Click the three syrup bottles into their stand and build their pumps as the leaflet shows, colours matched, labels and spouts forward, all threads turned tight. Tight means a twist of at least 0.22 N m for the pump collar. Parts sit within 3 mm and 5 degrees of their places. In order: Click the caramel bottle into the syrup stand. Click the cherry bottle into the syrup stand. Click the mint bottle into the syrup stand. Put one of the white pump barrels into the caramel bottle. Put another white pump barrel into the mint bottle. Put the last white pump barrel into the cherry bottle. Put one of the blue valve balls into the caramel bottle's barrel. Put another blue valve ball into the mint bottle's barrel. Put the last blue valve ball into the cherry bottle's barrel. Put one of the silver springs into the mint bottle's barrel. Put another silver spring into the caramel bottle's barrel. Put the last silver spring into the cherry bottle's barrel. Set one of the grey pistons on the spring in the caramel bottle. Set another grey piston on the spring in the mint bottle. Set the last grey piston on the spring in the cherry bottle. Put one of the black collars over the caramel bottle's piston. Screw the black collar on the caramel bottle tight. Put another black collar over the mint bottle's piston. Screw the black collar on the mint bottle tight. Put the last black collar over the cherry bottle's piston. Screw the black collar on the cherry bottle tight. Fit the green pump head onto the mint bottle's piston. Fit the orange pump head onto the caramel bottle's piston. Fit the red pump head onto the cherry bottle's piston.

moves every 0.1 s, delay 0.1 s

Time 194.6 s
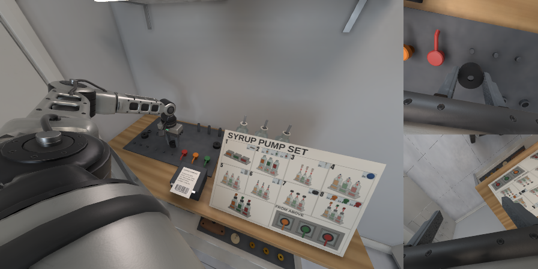C539 R608530239500600500428500570110e593484169 L463621379500600500408500540042e418537331 E544540

L542473500e521498513
L545473501e524500514
L545475500e528499515
L546474501
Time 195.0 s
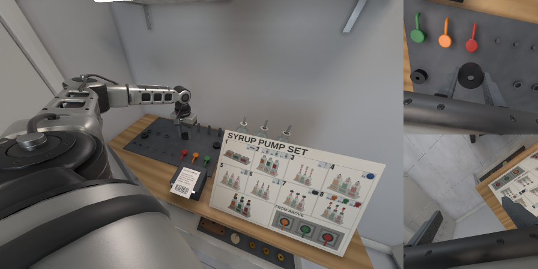C539 R608531239500600500428500570110e593484169 L484607380500600500408500540042e430536338 E544540

L545474501
L545474501
L545474500
L546474500
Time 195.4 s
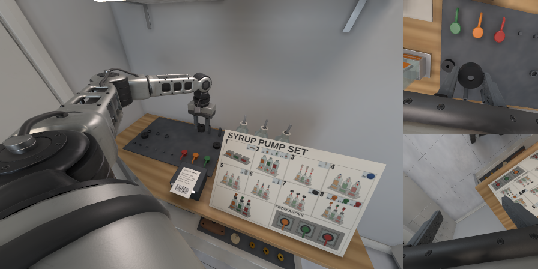C539 R608530239500600500428500570110e593484169 L504595380500600500408500540042e445534343 E544540

L546474501
L545475501
L545476501501500500504
L546477501
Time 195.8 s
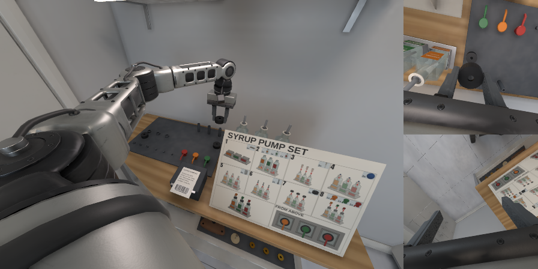C539 R608530239500600500428500570110e593484169 L524583380500600499408500540042e464531345 E544540

L546482500e551489494
L544487500e551490490
L532492500e538493490
L519497501
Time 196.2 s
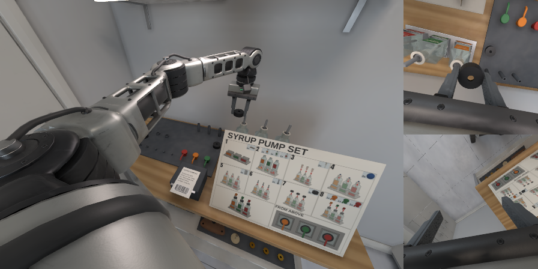C539 R608530239500600500428500570110e593484169 L544576380500600500408500540042e485527341 E544540

L510499501
L505500500
L503500500
hold
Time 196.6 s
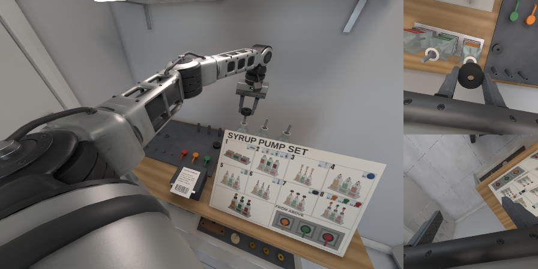C539 R608530239500600500428500570110e593484169 L548576381500600500408500540042e489527339 E544540

hold
hold
L499502500
L499505499
L499509499
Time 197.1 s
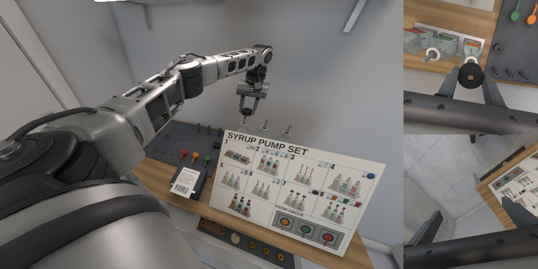C539 R608530239500600500428500570110e593484169 L548576381500600500408500540042e489527340 E544540

L500513499
L500518500
L501520501
L501519501
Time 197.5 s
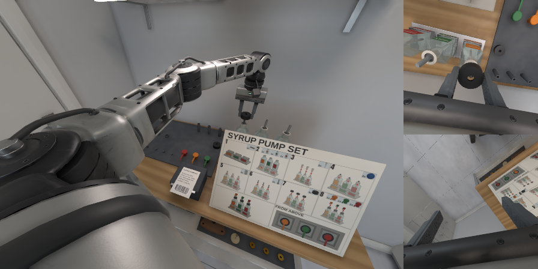C539 R608530239500600500428500570110e593484169 L548583380500600500408500540042e488531340 E544540

L501516501
L500511500
L500506500
hold
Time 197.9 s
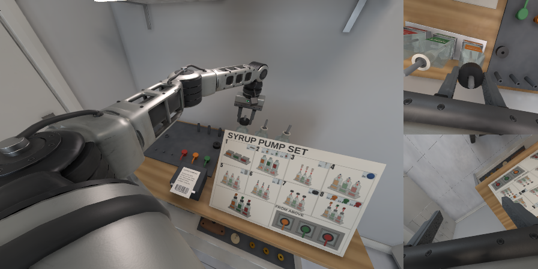C539 R608530239500600500428500570110e593484169 L548589380500600500408500540042e488534340 E544540

hold
hold
L500500500499500500510
L500500500499500500509
L500500499500500500500
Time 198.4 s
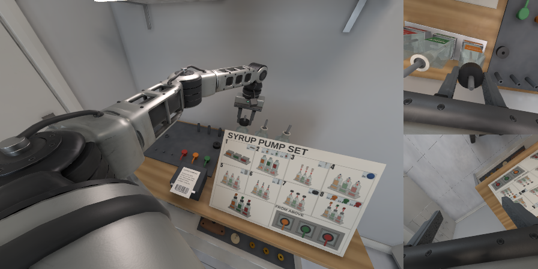C539 R608530239500600500428500570110e593484169 L548589381500600500408500540042e489534340 E544540

hold
hold
hold
hold
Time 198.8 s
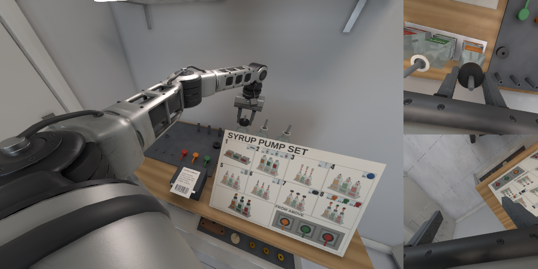C539 R608530239500600500428500570110e593484169 L548589380500600500408500540051e488534340 E544540

hold
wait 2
L500501501
L500502502500500500488
hold
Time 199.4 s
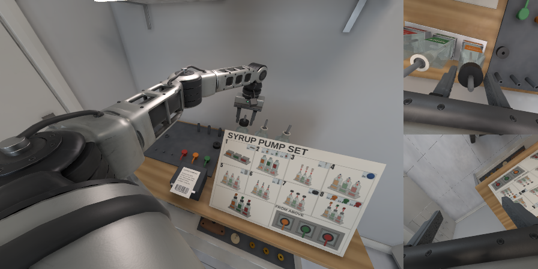C539 R608530239500600500428500570110e593484169 L548590381500600500408500540042e489534340 E544540

hold
L500501500500500500494
L500501500500501500500
L500502500500508500500
L500504500500518500500
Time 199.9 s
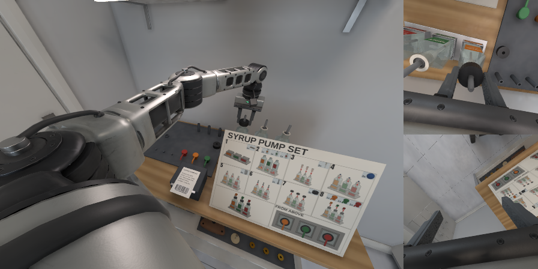C539 R608530239500600500428500570110e593484169 L548590381500600500410500544042e489534340 E544540

L500504500500533500500
L500504500500546500500
L500504500500551500500e501499501
L500504501500552500500e501498500
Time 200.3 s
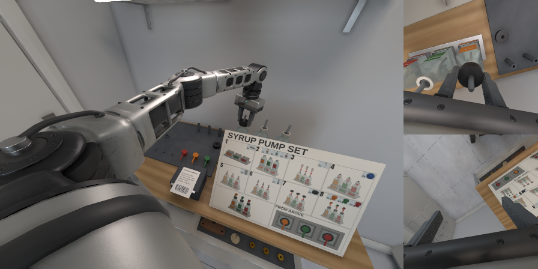C539 R608530239500600500428500570110e594484170 L548590381500600500453500588042e489534340 E544540

L500504501500553500500
L500504501500553500500
L500504501500553500500
L500504501500553500500
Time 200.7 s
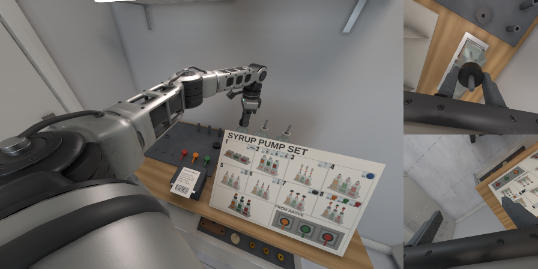C539 R608530239500600500428500570110e594484170 L548590381500600500531500595042e489534340 E544540

L500504501500553500500e500498500
L500504501500553500500
L500504501500553500500
L500504501501553500500
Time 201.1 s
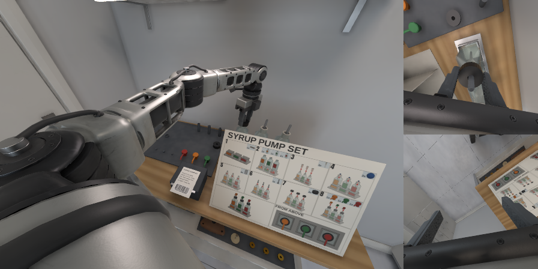C539 R608530239500600500428500570110e593484170 L548590381500600499590500544042e490533340 E544540

L500504501501553500500
L500504501500553500500
L500504501500553500500
L500504501500550500500e499499500
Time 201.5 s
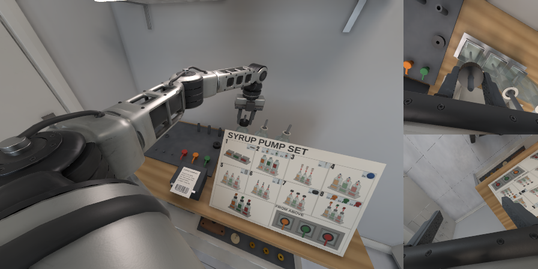C539 R608530239500600500428500570110e593484170 L548590381500600500594500466042e489534340 E544540

L500503501500538500500e499497500
L500502501500525500500
L500502500500513500500
hold
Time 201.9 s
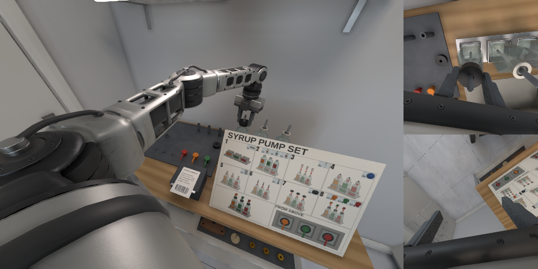C539 R608530239500600500428500570110e593484169 L548590381500600500573500432042e489533340 E544540

hold
L500502500500500500510
L500502500500500500508
hold
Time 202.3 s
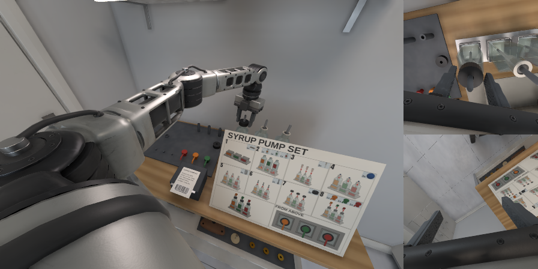C539 R608530239500600500428500570110e593484169 L548590381500600500572500431052e489533340 E544540

hold
L500499500500499500500
L500499500500492500500
L501500500500483500500
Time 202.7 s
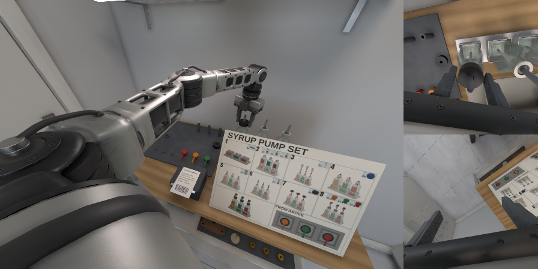C539 R608530239500600500428500570110e593484169 L548590381500600500574500433050e489534340 E544540

L500500500500469500500
L500500500500456500500
L500500501500451500500
L500500500500450500500
